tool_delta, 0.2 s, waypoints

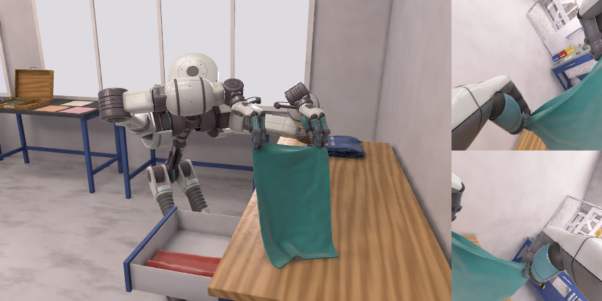R 113 380 1237, 14 89 -42, 29 -45 -85, 0, tips 20 46 154, 30 66 156, 5 65 155. L 336 405 1313, 15 89 -42, -29 45 85, 0, tips 19 -53 151, 25 -70 154, 6 -62 151. Base. Camera 1587, 0 31 95, 100 0 0

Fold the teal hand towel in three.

R503501474496503493500t506539483i499473488m502487493 L498510469504497493500t506473487i504522490m500503498 B500500500
